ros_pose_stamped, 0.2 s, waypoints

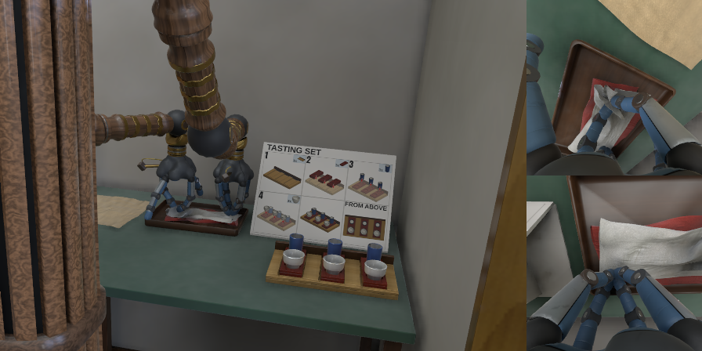R 753 -226 29, 0 0 -100, 71 70 0, 0, tips 0 -8 179, 11 0 180, 0 7 181, -11 0 180. L 694 -52 36, 0 0 -100, 30 95 0, 0, tips 0 5 175, 139 0 161, 0 -14 174, -139 0 161. Base. Camera -776 -558 617, 95 14 -28, 17 -98 6
right_pose: {position: {x: 0.7535, y: -0.2261, z: 0.0289}, orientation: {x: -0.385, y: -0.923, z: -0.001, w: 0.001}}
right_gripper: {position: 0.0000}
right_thumb: {thumb_x: 0.0000, thumb_y: -0.0078, thumb_z: 0.1792}
right_index: {index_x: 0.0106, index_y: 0.0001, index_z: 0.1802}
right_middle: {middle_x: -0.0003, middle_y: 0.0074, middle_z: 0.1809}
right_ring: {ring_x: -0.0108, ring_y: -0.0005, ring_z: 0.1803}
left_pose: {position: {x: 0.6942, y: -0.0517, z: 0.0364}, orientation: {x: 0.152, y: 0.988, z: 0.002, w: 0.002}}
left_gripper: {position: 0.0000}
left_thumb: {thumb_x: 0.0000, thumb_y: 0.0050, thumb_z: 0.1752}
left_index: {index_x: 0.1392, index_y: -0.0001, index_z: 0.1611}
left_middle: {middle_x: 0.0003, middle_y: -0.0143, middle_z: 0.1745}
left_ring: {ring_x: -0.1390, ring_y: -0.0003, ring_z: 0.1612}
base: {forward: 0.0000, left: 0.0000, turn_left: 0.000}

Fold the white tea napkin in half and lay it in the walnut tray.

right_pose: {position: {x: 0.7535, y: -0.2261, z: 0.0286}, orientation: {x: -0.385, y: -0.923, z: 0.000, w: 0.001}}
right_thumb: {thumb_x: 0.0000, thumb_y: 0.0217, thumb_z: 0.1585}
right_index: {index_x: -0.0319, index_y: 0.0001, index_z: 0.1455}
right_middle: {middle_x: -0.0002, middle_y: -0.0355, middle_z: 0.1465}
right_ring: {ring_x: 0.0315, ring_y: -0.0001, ring_z: 0.1464}
left_pose: {position: {x: 0.6990, y: -0.0501, z: 0.0413}, orientation: {x: 0.152, y: 0.988, z: 0.002, w: 0.002}}
left_thumb: {thumb_x: 0.0000, thumb_y: -0.0105, thumb_z: 0.1642}
left_index: {index_x: 0.1394, index_y: -0.0001, index_z: 0.1605}
left_middle: {middle_x: 0.0003, middle_y: -0.0018, middle_z: 0.1673}
left_ring: {ring_x: -0.1386, ring_y: -0.0003, ring_z: 0.1607}
base: {forward: -0.0001, left: 0.0000, turn_left: 0.000}
